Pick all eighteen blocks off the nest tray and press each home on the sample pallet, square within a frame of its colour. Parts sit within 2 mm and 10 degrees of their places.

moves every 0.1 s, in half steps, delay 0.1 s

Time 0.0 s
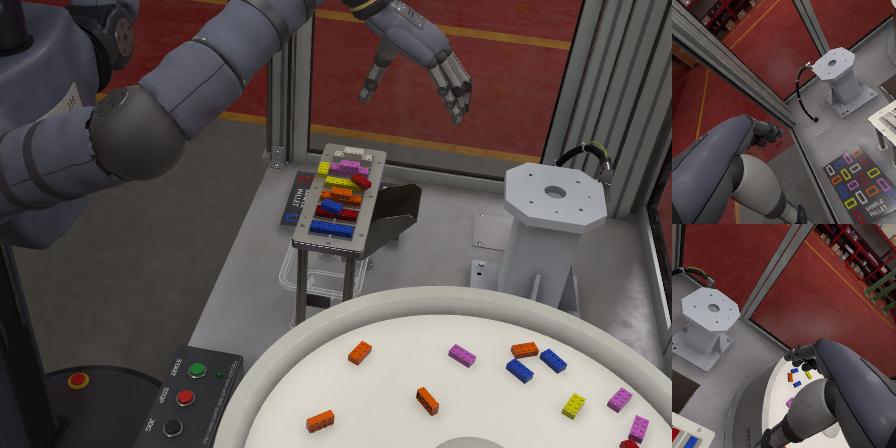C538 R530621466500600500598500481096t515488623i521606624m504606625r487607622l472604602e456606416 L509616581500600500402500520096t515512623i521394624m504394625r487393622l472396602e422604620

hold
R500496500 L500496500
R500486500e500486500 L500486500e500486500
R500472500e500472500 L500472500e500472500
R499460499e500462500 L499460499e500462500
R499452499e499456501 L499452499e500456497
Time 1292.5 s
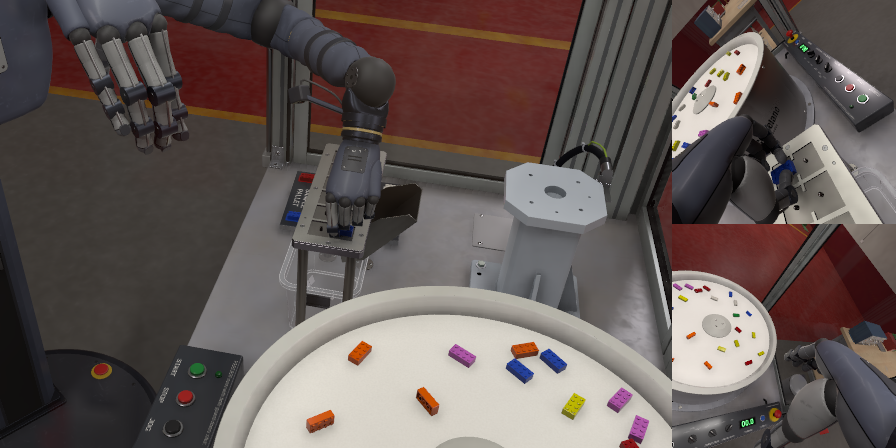C538 R461584395500600500567500426096t515488623i521606624m504606625r487607622l472604602e371569399 L511684477498600501519499598003t518466608i518441611m507455562r490456555l478458550e480643568

L496494499499500499500
L501486496505502507500
L497494497501502501500t503477483i505522481
L490504502495500493500
L496496499499500499500
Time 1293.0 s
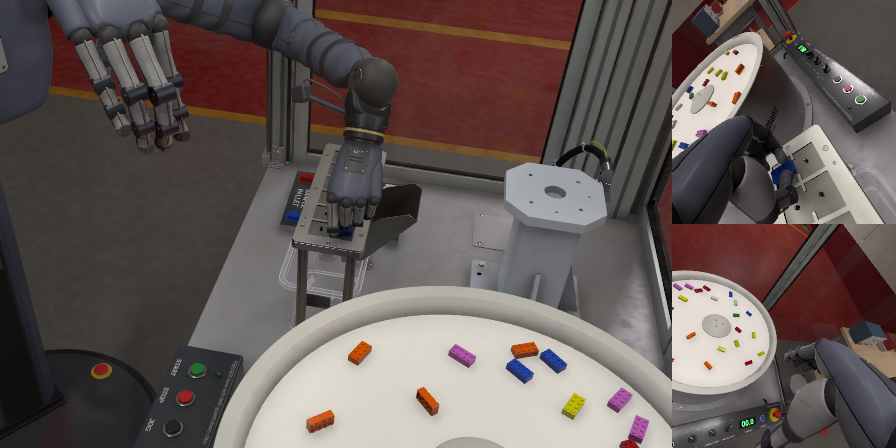C538 R461584395500600500567500426096t515488623i521606624m504606625r487607622l472604602e371569399 L511684477498600501519499598003t518466608i518442611m507455562r490456555l478458550e480643568

L501486496505500507500
L497494497501500501500
L489504501495500493500
L496494499499500499500
L501486496505500507500
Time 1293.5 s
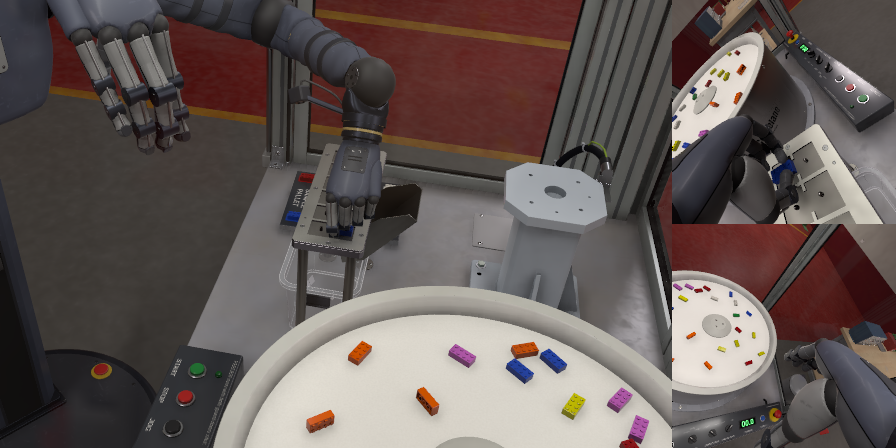C538 R461584395500600500567500426096t515488623i521606624m504606625r487607622l472604602e371569399 L511684477500600499519501598003t518466608i519441611m507455562r490456555l478458550e480643570

L496494496501500501500
L489502501495500493500
L494494500499500499500
L501486496505502507500
L496494496501500501500
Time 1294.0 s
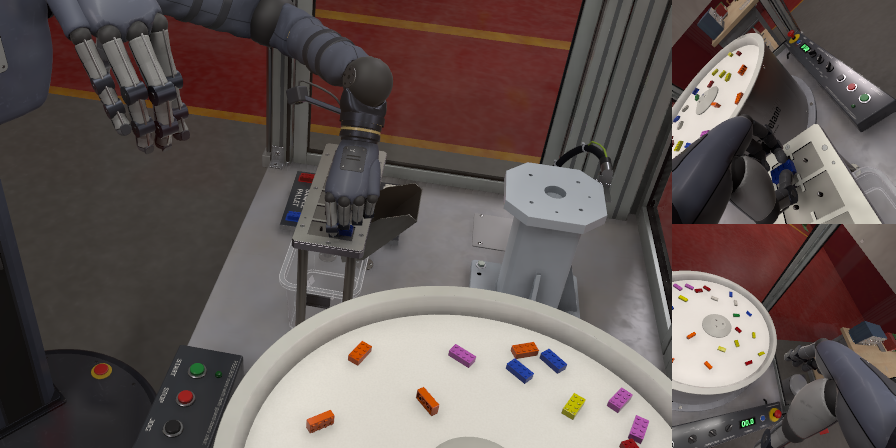C538 R461584395500600500567500426096t515488623i521606624m504606625r487607622l472604602e371569399 L511684478500600499518501598003t518466608i518441611m507455562r490456555l478458550e480643569

L489502501495500493500
L493494499500500497500
L501486496505500507500
L494492497501500501500
L489500501495500493500
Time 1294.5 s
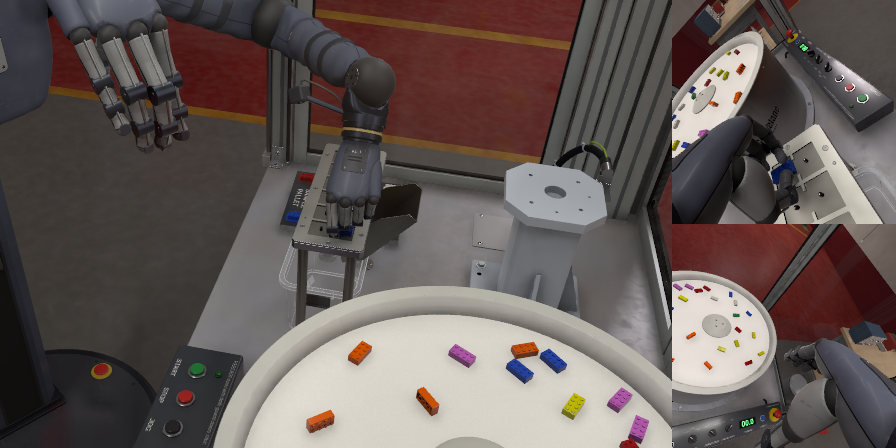C538 R461584395500600500567500426096t515488623i521606624m504606625r487607622l472604602e371569399 L511684477498600501519499598003t518467608i519442611m507455562r490456555l478458550e480643568

L493494499499500499500
L498484496505502507500
L494492497501502501500
L487500499495500493500
L493492499499500499500
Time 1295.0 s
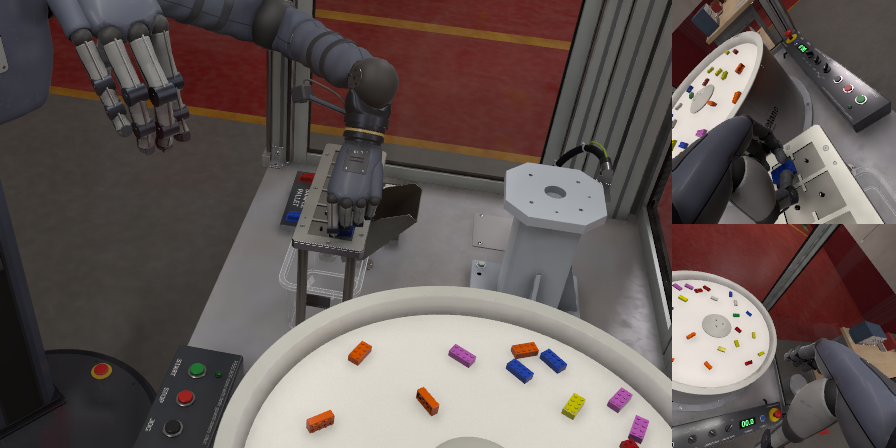C538 R461584395500600500567500426096t515488623i521606624m504606625r487607622l472604602e371569399 L511684477498600501519499598003t518467608i519442611m507455562r490456555l478458550e480643568

L498484496505500507500
L494492497501500501500
L489498501495500493500
L493494499499500499500
L500486497505502507500
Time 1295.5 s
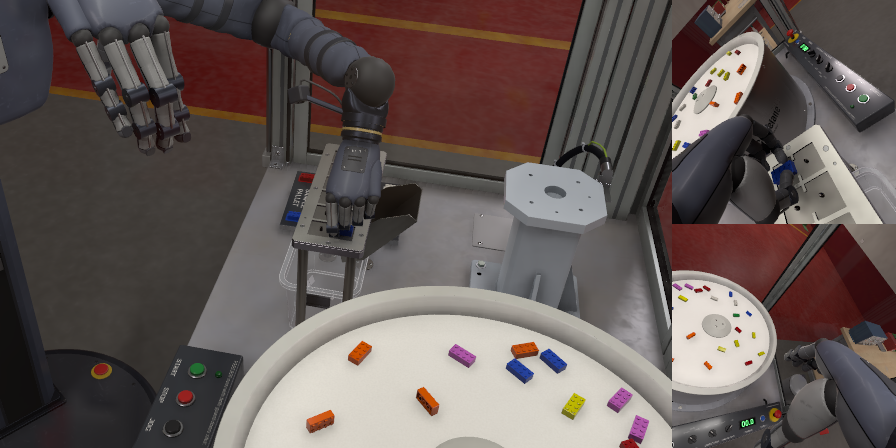C538 R461584395500600500567500426096t515488623i521606624m504606625r487607622l472604602e371569399 L511684477500600500518500598003t518467608i519442610m507455562r490456555l478458550e480643569

L494492497501502501500
L488510505498500493500t502482489i503515490e495490520
L495506503501500499500
L506494500503500505500t499500503i499500503m500501512r500504511l501503509
Lt499500501i499498502
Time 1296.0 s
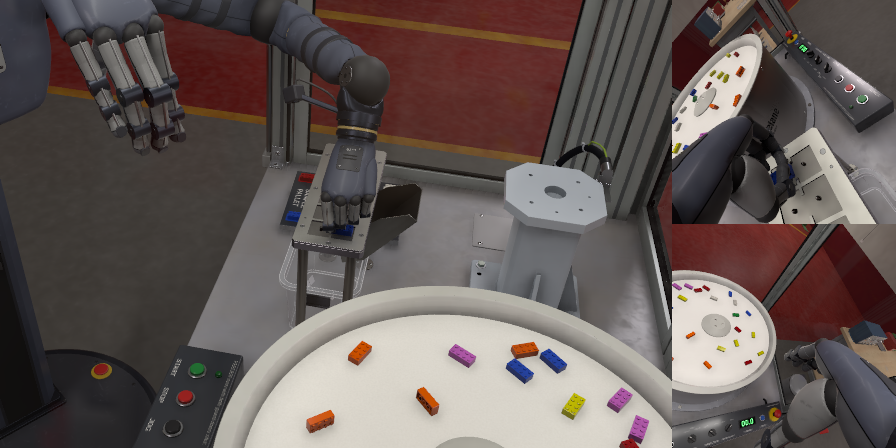C538 R460584395500600500567500426096t515488623i521606624m504606625r487607622l472604602e371569399 L510683477500600500519499598000t518459605i520449605m507455562r490456555l478458550e480642569

L501500499t501492496i501507497m500500507r500502507l501501506
L499500499501500501500t503483489i504515489m500499498r500499498l500499499
L499498501i503515489m500500497r500500497l501500497
Lt502489493i501510493m500500497r500500497l501500497
Lt502494496i501506496m500500497r500500497l501500498
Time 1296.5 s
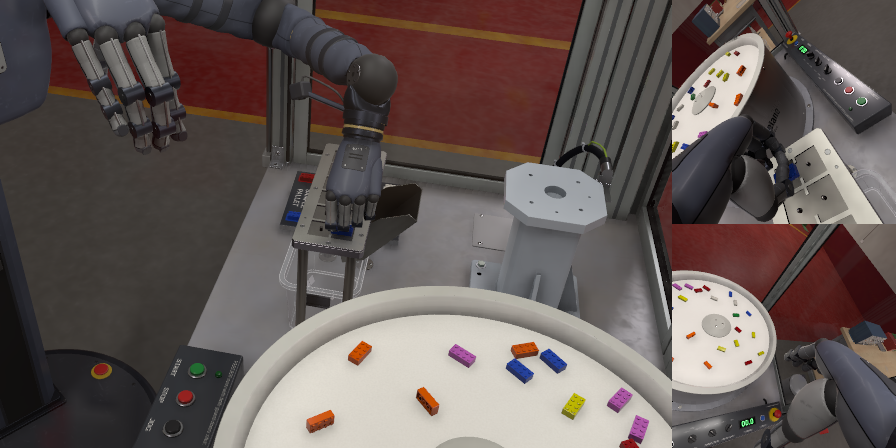C538 R461584395500600500567500426096t515488623i521606624m504606625r487607622l472604602e371569399 L511682477498600502519499598000t517458606i520449607m507456570r490460563l479460557e481642568

Lt501499499i500501499m500500497l500500498
L500494500497500500500t501501499i500499500l500500498
L500476503487500499500t501504500i500495501m499500501r500500501l500500501
L500464506481500497500t500510501i499488501m499501504r500499504
L500474506t500512501i498486501m500502505r500500504l500501505
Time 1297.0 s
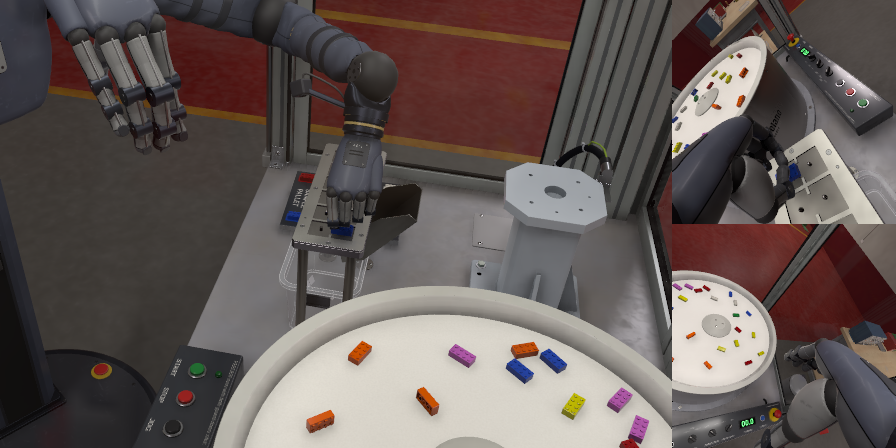C538 R461584394500600500567500426096t515488623i521606624m504606625r487607622l472604602e371569399 L511680477498600498519502598000t517461606i519447607m507456567r490460560l479460554e481641569

L500492503496500499500m500501504r500500502
L501500499499500501500t500504500i499496500m500499503r500500502l500500503
Lr500500502
hold
L500504500504500498500t500499500
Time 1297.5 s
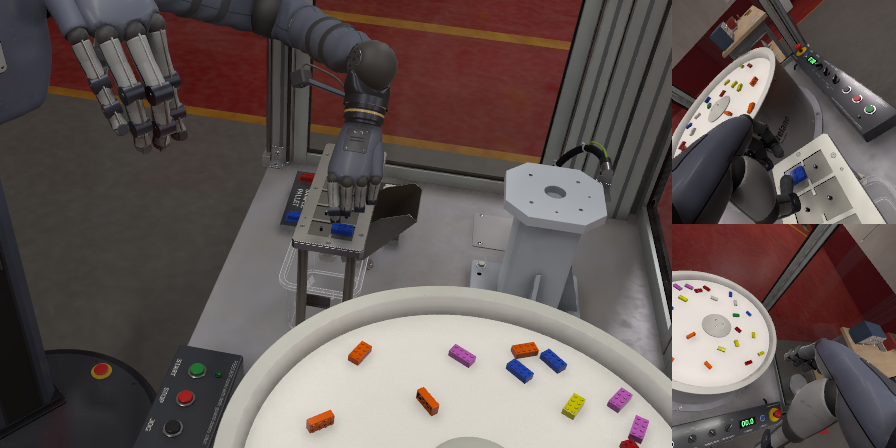C538 R461584395500600500567500426096t515488623i521606624m504606625r487607622l472604602e371569399 L511677477498600492519508598012t517472606i517434608m506457574r490460565l479461559e480640572

L500522497514500496500i500501500
L501536496520500496500
L501538496
L501530499
L499522504490500502500
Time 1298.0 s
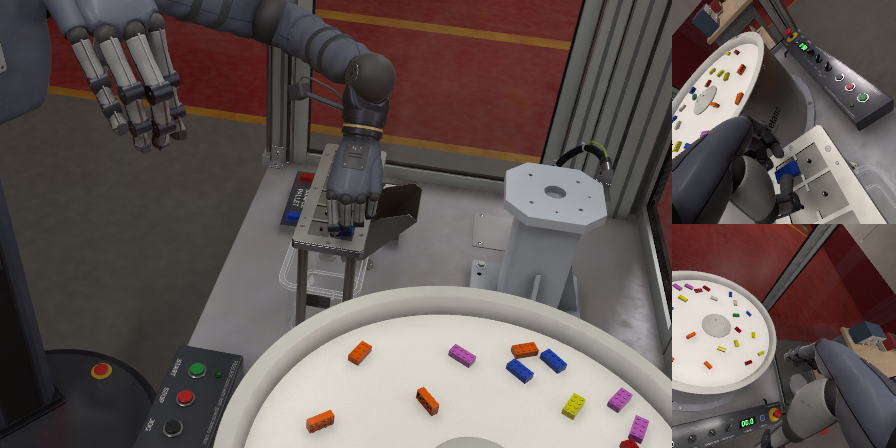C538 R461584395500600500567500426096t515488623i521606624m504606625r487607622l472604602e371569399 L511683477501600502519498598011t517472607i517434608m506457574r490460566l479461559e481642568

L499512504482500502500
L500508506
L500506503
hold
hold
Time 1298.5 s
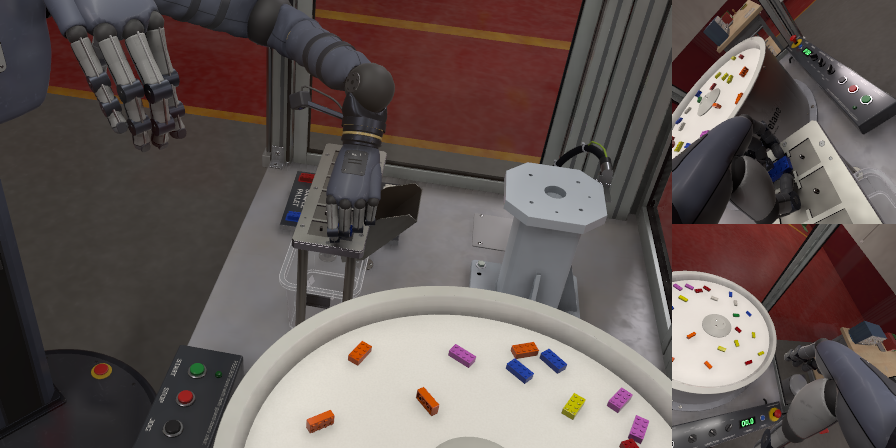C538 R460584395500600500567500426096t515488623i521606624m504606625r487607622l472604602e371569399 L511686478499600494519506598011t517471606i517434608m506457574r490460566l479461559e479643571

L501504499499500501500
hold
Lt500499500
Lt500496500i501506499
hold
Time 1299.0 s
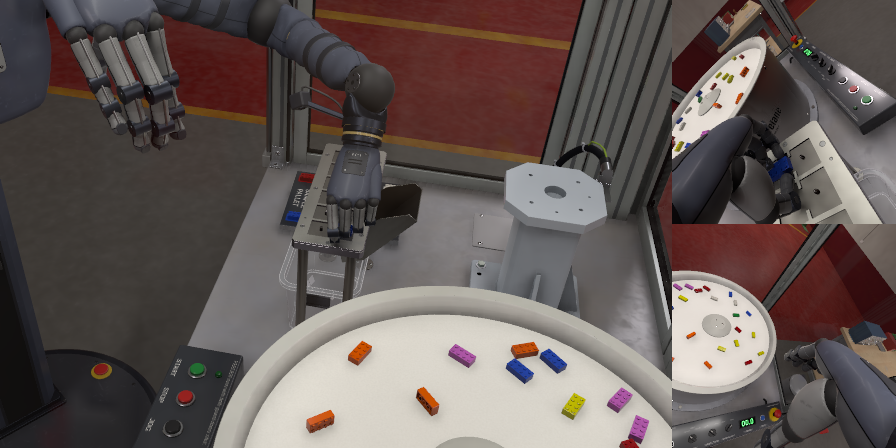C538 R460584395500600500567500426096t515488623i521606624m504606625r487607622l472604602e371569399 L511686478499600494519506598010t518471606i517434608m506457574r490460566l479461559e479644571

Li501505500
Lt499498500i499500500
Lt499502500i500501499
Lt500493497i502509495m500500498r500500498l500500499
Lt501486492i503517490m500500497r500500497l500500497
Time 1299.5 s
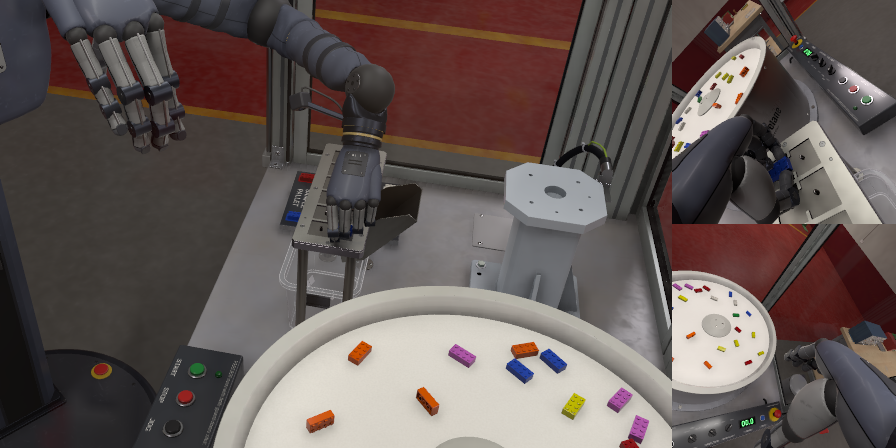C538 R460584395500600500567500426096t515488623i521606624m504606625r487607622l472604602e371569399 L511686477499600494519506598005t518468606i518439608m506457574r490460566l479461559e479644571

Lt502481489i504519488m500500497l501500497
Lm500500497r500500497
Lt501480488i502521487m500500497r500500497l501499498
Li504521487m500500497l500500498
Lt502480488m500500497r500500497l500500498
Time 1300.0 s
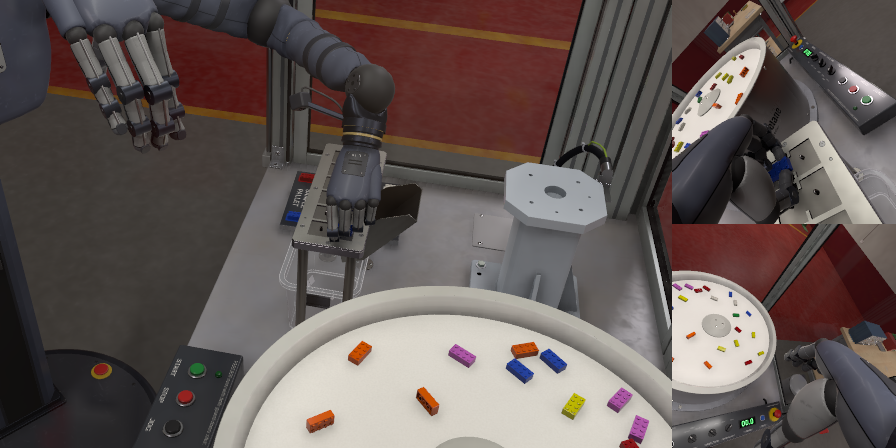C538 R460584395500600500567500426096t515488623i521606624m504606625r487607622l472604602e371569399 L511686477499600494519506598003t518467606i519440608m506456569r491460561l479460555e479644571

Li504521486m500500497l500500498
Lm500500497r500499497l500499498
hold
L503502500504500498500m500499498r499499498l500499498
L503500500507500501500
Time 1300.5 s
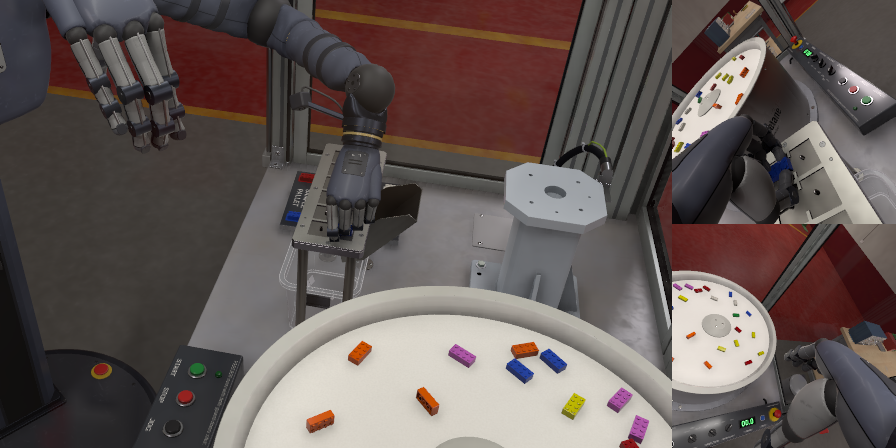C538 R460584395500600500567500426096t515488623i521606624m504606625r487607622l472604602e371569399 L511686477499600494519506598003t518467606i518440608m506456564r491459557l479460552e479644571

L507498498507500504500
L507498498507500504500m500499499r500498499l500499499
L500500500505498494500
L494500500504498487500
L503496500506500500500i504520486
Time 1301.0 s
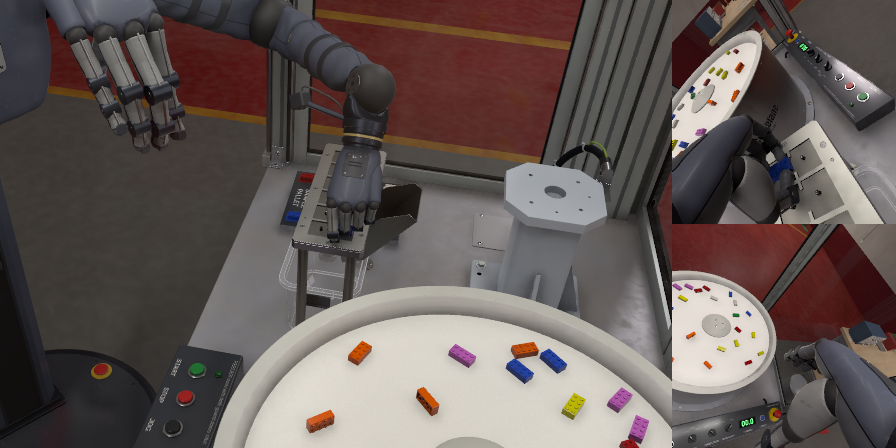C538 R461584395500600500567500426096t515488623i521606624m504606625r487607622l472604602e371569399 L511686477501600500519500598004t519467607i518441608m506455563r490457556l478458551e480644569

L507494498506500508500t502481488i504519487
L500498500503500497500t502479487i504521486
L494498500499500489500
L503494500501500501500
L507492498502500510500t502479486
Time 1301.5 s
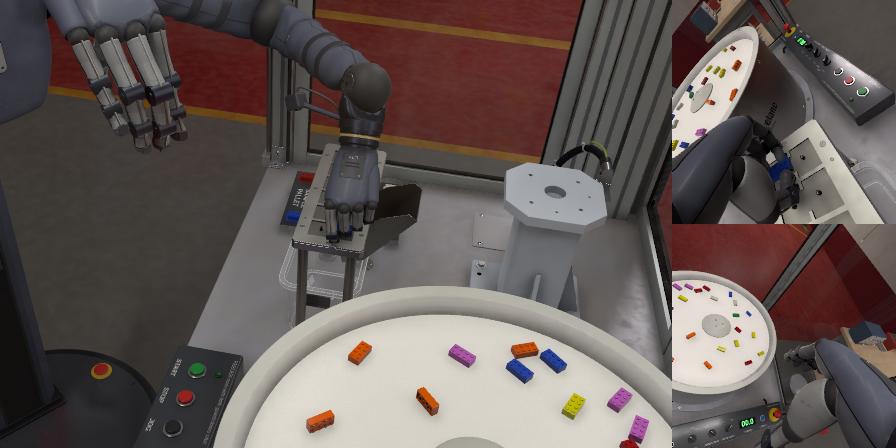C538 R461584395500600500567500426096t515488623i521606624m504606625r487607622l472604602e371569399 L511686477503600502519497598004t519467607i519441609m506455563r490457556l478458551e480643569

L500496500500500500500
L494498500498498490500
L503494500500498500500
L506492500502500510500
L500494500500500500500
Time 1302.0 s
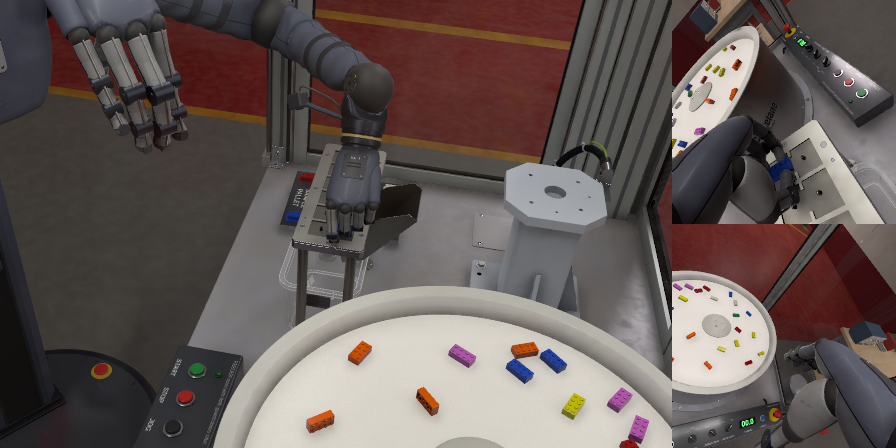C538 R461584395500600500567500426096t515488623i521606624m504606625r487607622l472604602e371569399 L511686477499600503519497598004t519467607i519441609m506455563r490457556l478458551e481643568

L494496500498500490500
L501492499500500500500
L506490500500500508500
L500494500499500499500
L494496500498500490500
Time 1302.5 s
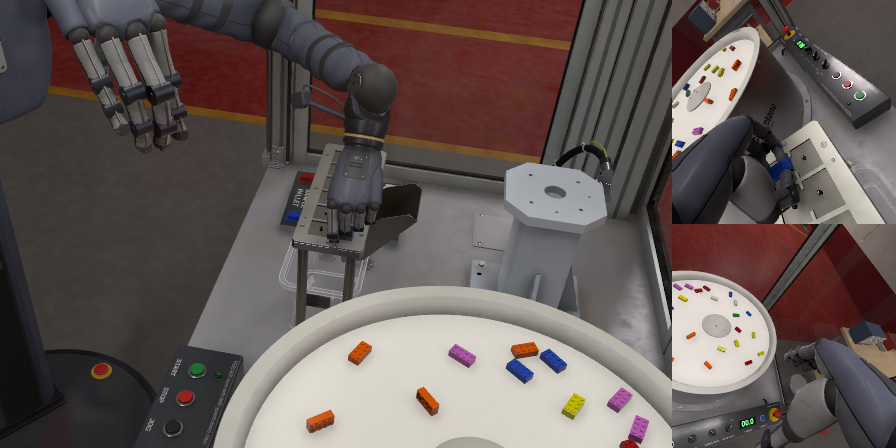C538 R461584395500600500567500426096t515488623i521606624m504606625r487607622l472604602e371569399 L511686477499600503519497598004t519467607i519441609m506455563r490457556l478458551e481643567

L501492499500500500500
L506490500502500510500
L500492500500498500500
L494494500498498490500
L501490499499500499500
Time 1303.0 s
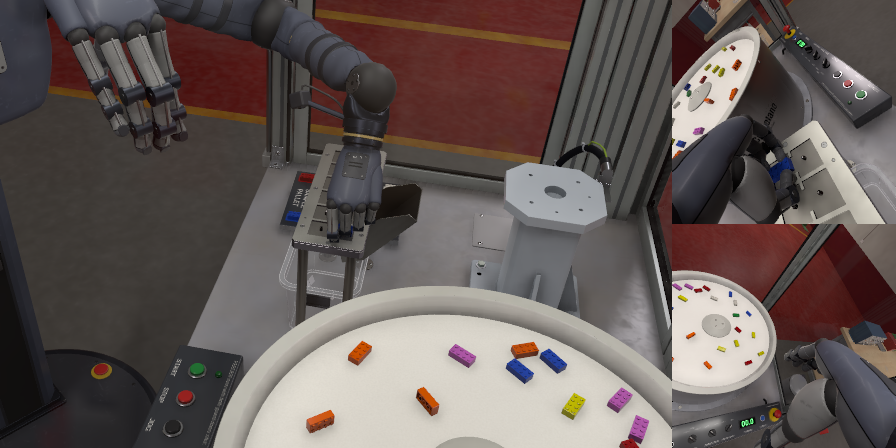C538 R461584394500600500567500426096t515488623i521606624m504606625r487607622l472604602e371569399 L511686477501600503519497598004t519467607i519441609m506455563r490457556l478458551e481643568

L506488500502500507500i504521484
L499492499501500499500
L494494500498500490500
L500492500499500501500
L506490500502500510500
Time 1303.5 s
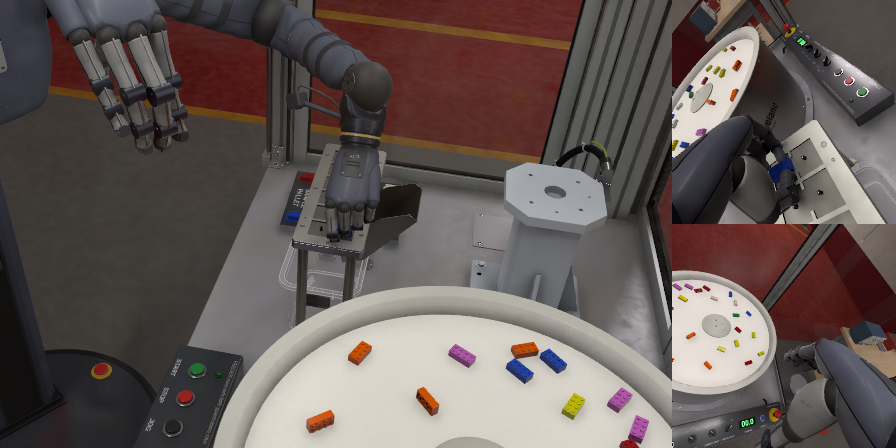C538 R461584395500600500567500426096t515488623i521606624m504606625r487607622l472604602e371569399 L511686477503600502519497598004t519467607i519441609m506455563r490457556l478458551e480643569

L497492500501500499500
L494494500498498490500
L500490500500500500500
L506488500500500508500
L497492500499500499500
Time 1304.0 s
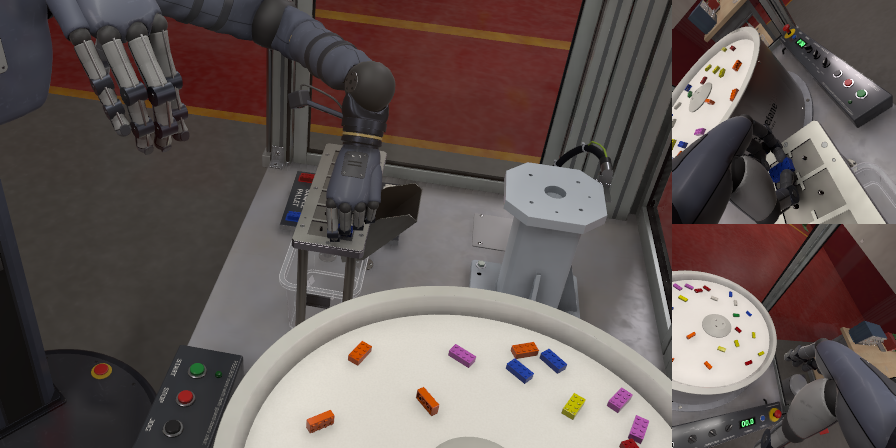C538 R461584395500600500567500426096t515488623i521606624m504606625r487607622l472604602e371569399 L511685477499600503519497598004t519467607i519441609m506455563r490457556l478458551e481643568

L493494502498500490500
L500492500500500500500
L504492498503500508500
L497496500501500499500
L493498502498498490500
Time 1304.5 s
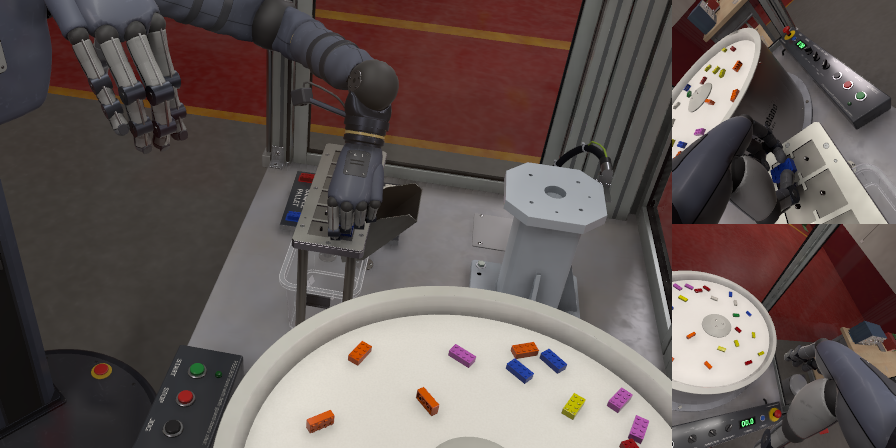C538 R461584395500600500567500426096t515488623i521606624m504606625r487607622l472604602e371569399 L512685477499600504519497598004t519467607i519441609m506455563r490457556l478458551e481643567

L500494500499498501500
L506492500502500510500
L497496500500500500500
L493498502498500490500
L499496501500500500500
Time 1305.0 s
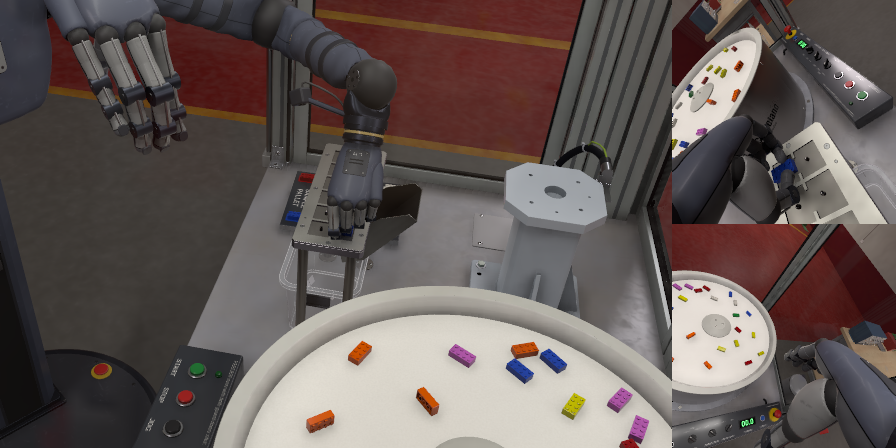C538 R461584395500600500567500426096t515488623i521606624m504606625r487607622l472604602e371569399 L512684477501600502518497598004t519467608i519442609m506455563r490457556l478458551e481643567

L503494500503500508500
L497496500500500500500
L493498502498500490500
L499494501500500500500
L504492501502500510500
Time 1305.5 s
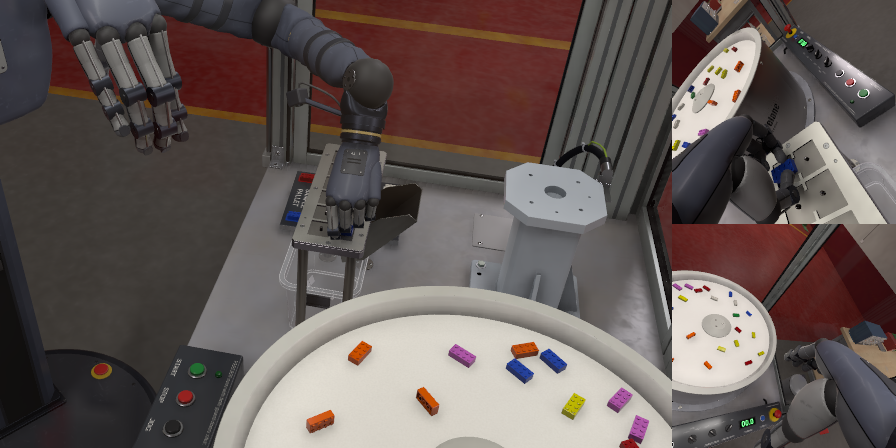C538 R461584395500600500567500426096t515488623i521606624m504606625r487607622l472604602e371569399 L512684477503600502519497598004t519467608i519441609m506455563r490457556l478458551e481642568

L497496500500500500500
L490498502497500489500
L495496503500500494500
L499494501502500504500
L500492500
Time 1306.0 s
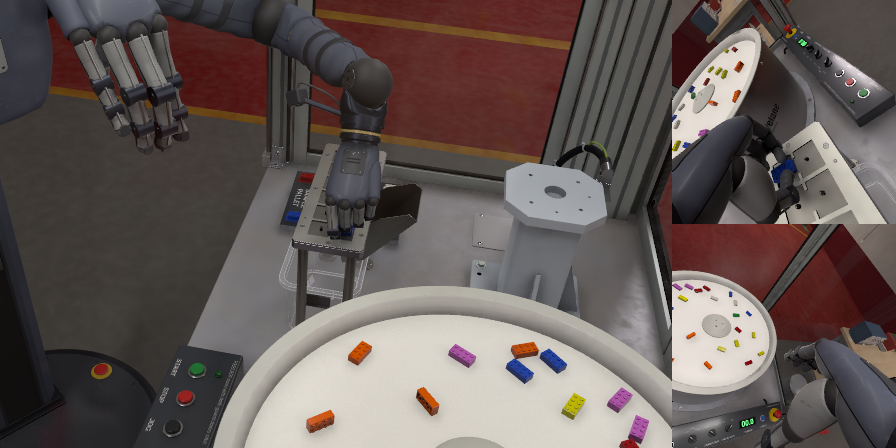C538 R461584395500600500567500426096t515488623i521606624m504606625r487607622l472604602e371569399 L512684477502600503519497598004t519467608i519442609m506455563r490457556l478458551e481642569

hold
hold
L499498501
hold
hold
hold
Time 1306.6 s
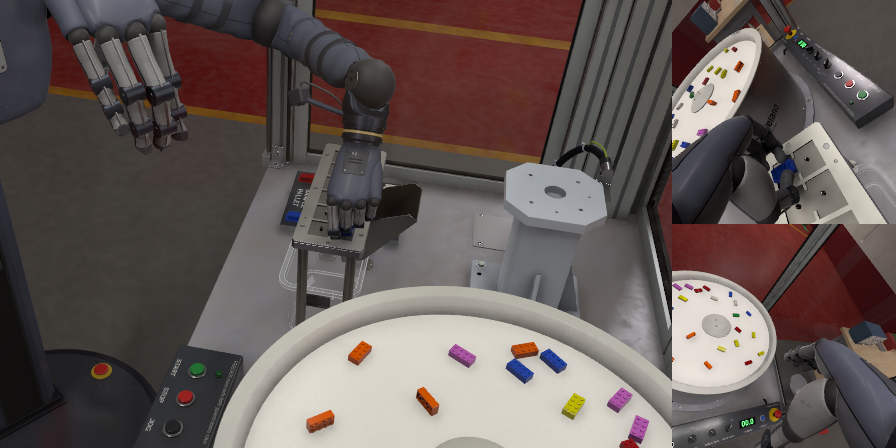C538 R461584395500600500567500426096t515488623i521606624m504606625r487607622l472604602e371569399 L512684477501600503519497598004t519467608i519442609m506455563r490457556l478458551e481643568

L500500500
hold
hold
hold
Lt501481488i504517487
Lt500492495i501508495
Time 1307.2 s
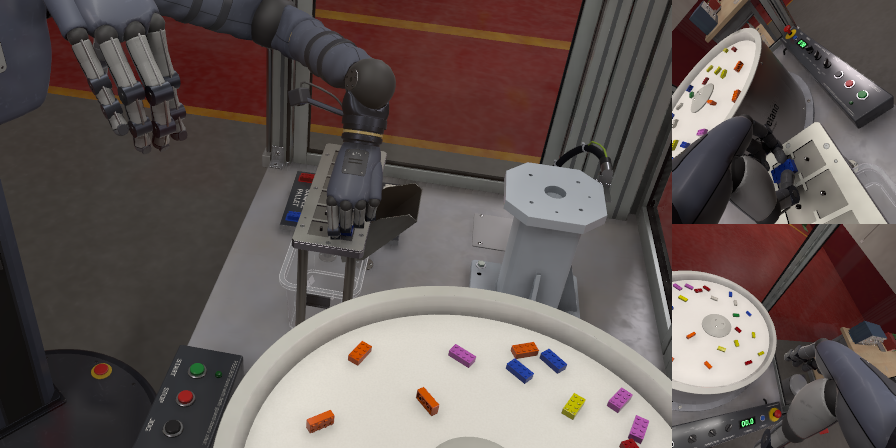C538 R461584395500600500567500426096t515488623i521606624m504606625r487607622l472604602e371569399 L512684477501600503519497598004t519467608i519442609m506455563r490457556l478458551e481643568

Lt500501500i501500500
Lt500502500i500498500
Lt500504500i500496500
Lt500505500i499495500
Li499494500m500501504r500501504l500501503
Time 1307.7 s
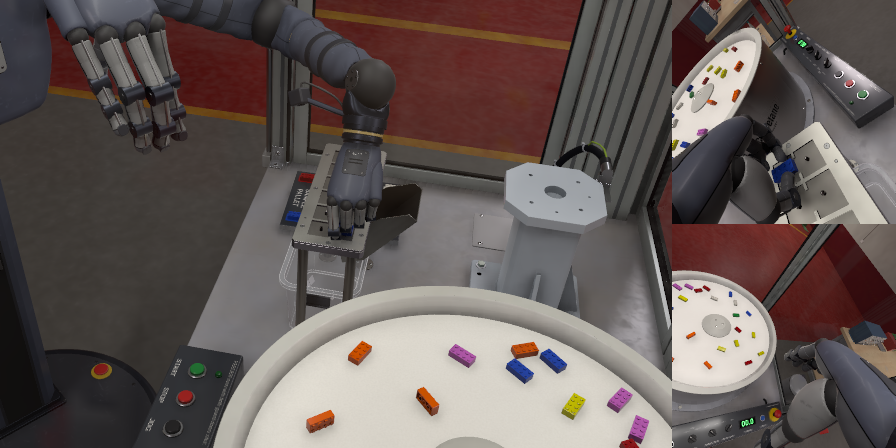C538 R461584395500600500567500426096t515488623i521606624m504606625r487607622l472604602e371569399 L512684477501600503519497598008t519470608i518439609m506455563r490457556l478458551e481643568

Lt499501499i499497499m500502507
Lt499499499m500502507r500502507l501502506
Lm500500506l500501503
Lt499499500m500500505r500499503l500500503
L499500501r500500502l500500502
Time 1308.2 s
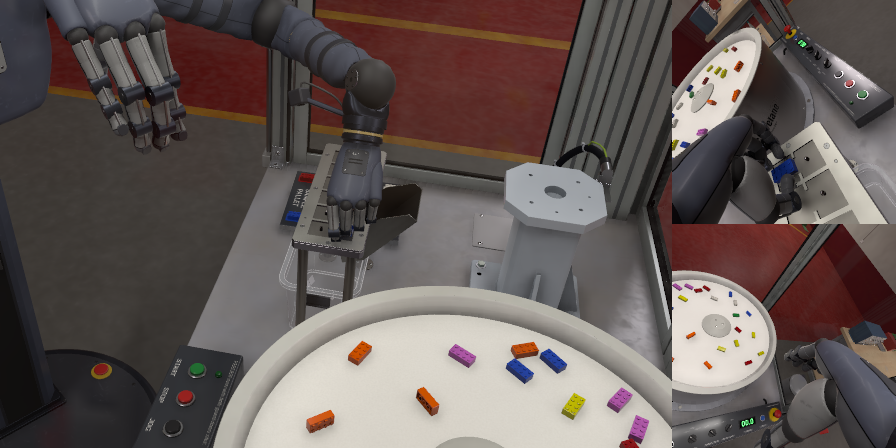C538 R461584395500600500567500426096t515488623i521606624m504606625r487607622l472604602e371569399 L512684477501600503519497598011t518472607i517435608m506457571r490459563l478460556e481643568

L499502501r500500502
L499506501493500502500r500501502
L499512501483500504500l501500501
L500512503485500502500
L500506503
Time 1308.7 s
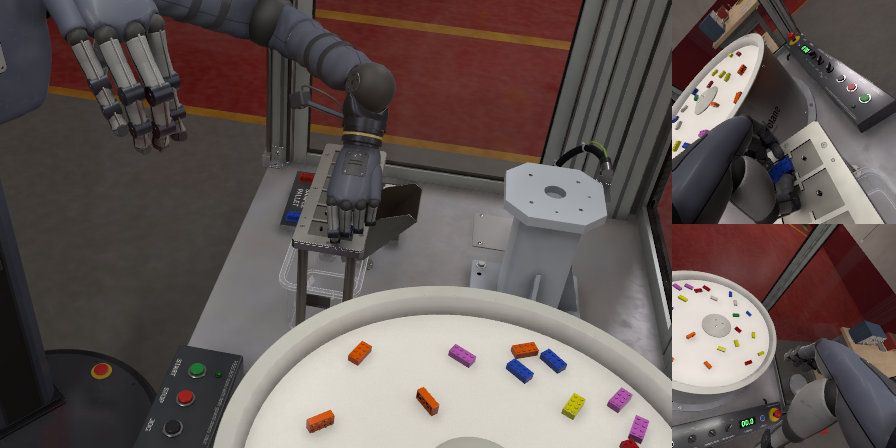C538 R461584395500600500567500426096t515488623i521606624m504606625r487607622l472604602e371569399 L511686477499600496519505598010t517471607i517435608m506457574r490460566l479460558e480643570

Ll500501501
L500504500
hold
L501504499499500501500
hold
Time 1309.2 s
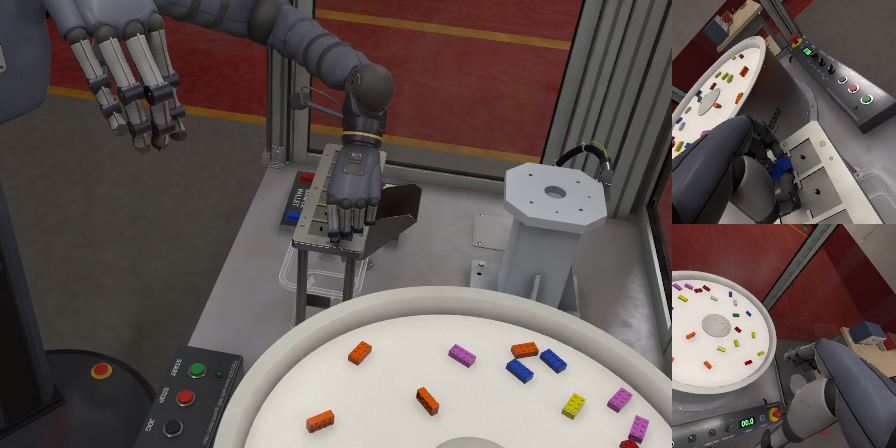C538 R460584395500600500567500426096t515488623i521606624m504606625r487607622l472604602e371569399 L511686478499600494519506598010t518471606i517435608m506457574r490460566l479461560e479643571

Lt500498500i501503500
L500504500t500495500i501505500
Li501505500
Li500505500
Lt499501499i500502499
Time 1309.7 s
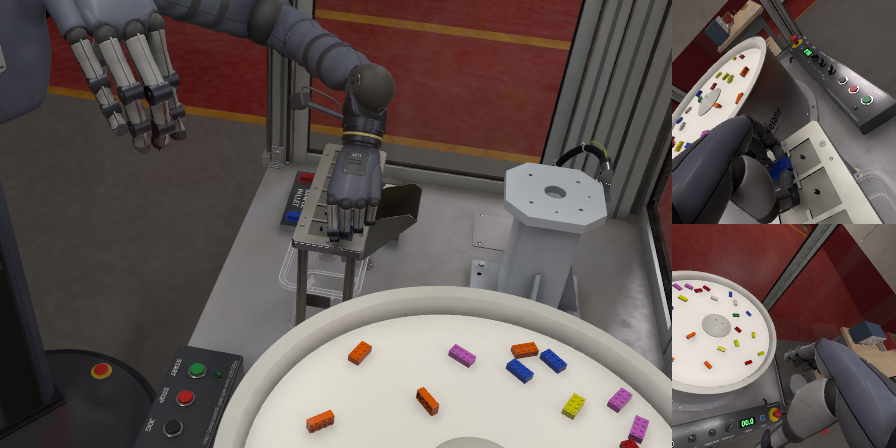C538 R460584395500600500567500426096t515488623i521606624m504606625r487607622l472604602e371569399 L511686478499600494519506598004t518467607i518439608m506457574r490460566l479461560e479644571

Lt500493495i502510494m500500498r500500498l500499498
Lt501485491i503516489m500500497r500500497l501500497
Lt502481490i504518488m500500497l501499497
Lt501486493i502514491m500500497r500500497l501499497
Lt501483491i502518490m500500497r500500497
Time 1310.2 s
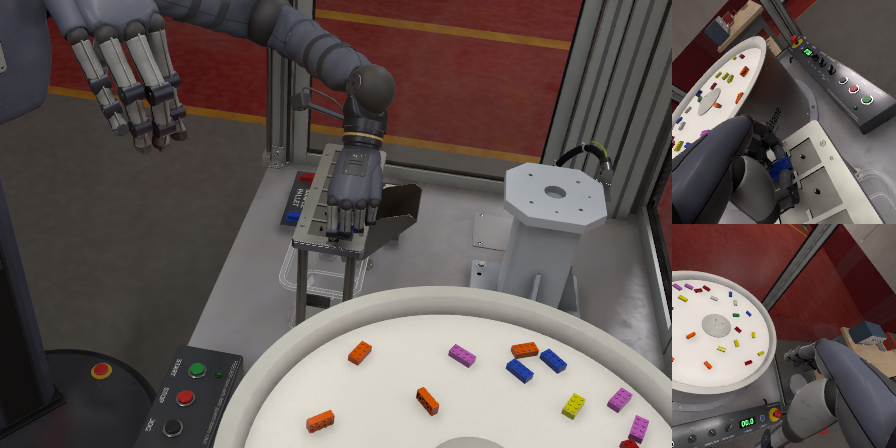C538 R461584395500600500567500426096t515488623i521606624m504606625r487607622l472604602e371569399 L511686477499600494519506598003t518467606i519440607m506457571r490460563l479460556e479644571

Lt502480489i504520488m500500497r500500497l500500498
Lt502482490i504518489m500500497r500500497l500500498
Lt502480489i504520487m500500497l500500498
Lt502479488i504521486m500500497r500499497l500499498
Lm500500497l500499498
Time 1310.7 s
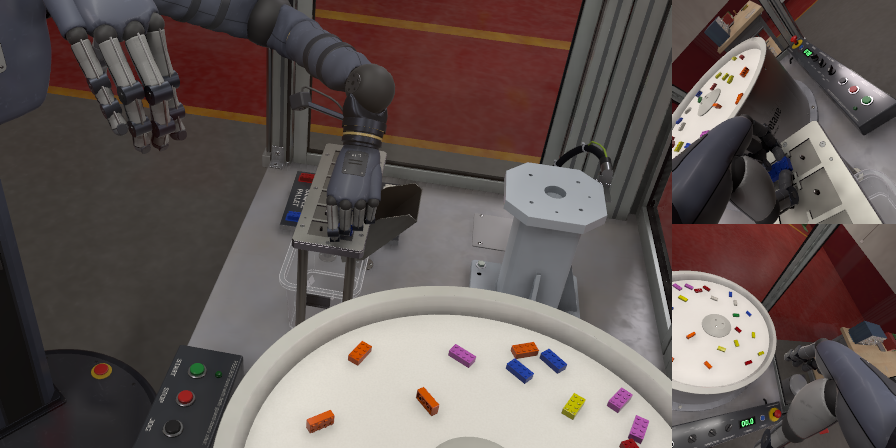C538 R460584395500600500567500426096t515488623i521606624m504606625r487607622l472604602e371569399 L511686477499600494519506598003t518467606i518440608m506457566r490460559l479460553e479644571

L501502499503500500500m500499498
L501500499506500500500r499499499l500499499
L504498498507500501500
L507496498506500505500t502480487i504520486m500499499r499499499
L501498499506500500500t502480488r500498499
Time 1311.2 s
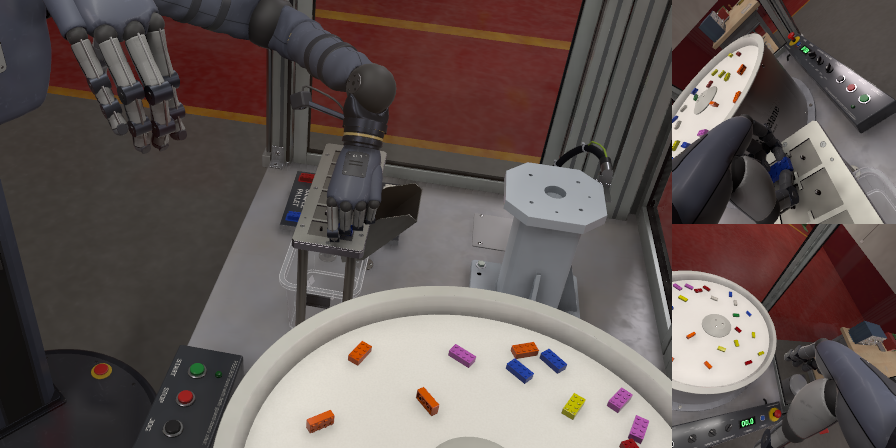C538 R460584395500600500567500426096t515488623i521606624m504606625r487607622l472604602e371569399 L511686477498600498519503598004t518467607i519441608m506456563r490458556l478458551e479644569

L494500500504500487500t502479487
L499498499504500493500r500499500
L507494498506500508500t502481488i504519487
L504496498504500504500
L494498500501500490500
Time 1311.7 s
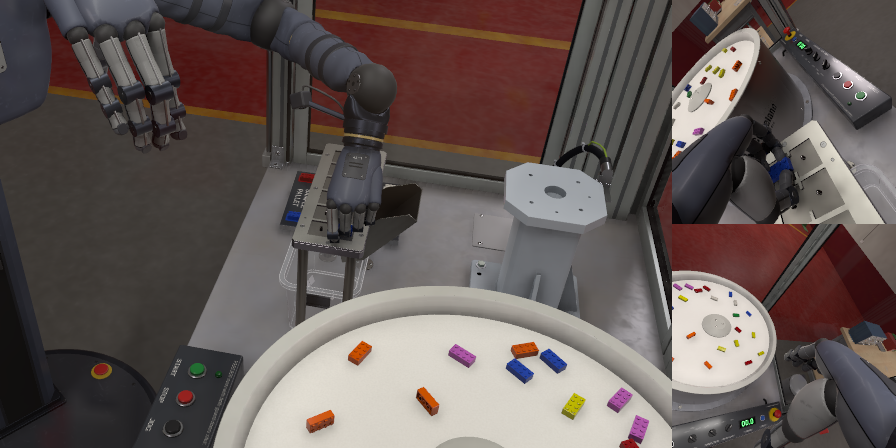C538 R460584395500600500567500426096t515488623i521606624m504606625r487607622l472604602e371569399 L511686477498600502519498598004t519467607i518441608m506455562r490457556l478458551e481644568

L497496500500498494500t502479487i504520486
L507492498502500510500t502479486
L503494500500500506500t502480487i504519486
L494496500498500490500
L497494500498500493500t502479486i504520485
